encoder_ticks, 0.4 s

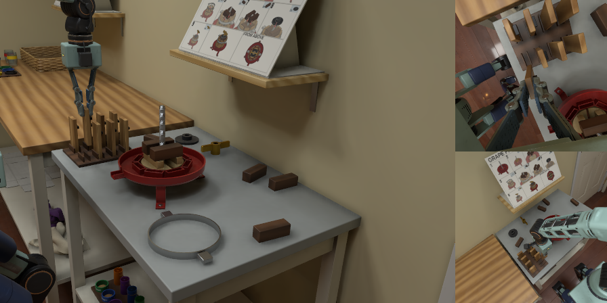R joints -29 4 -7 128 0 48 -66, 345 127 177, 0 -1 -100, 100 -4 0, 11. Torso joints 295. Base. Camera 19 -1106 550, 51 77 -37, 84 -54 5
1714,2094,1965,3504,2048,2599,1300,11,295,0,0,2048

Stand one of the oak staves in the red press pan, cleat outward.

1785,2060,1900,3454,2018,2700,1395,0,295,0,0,2048
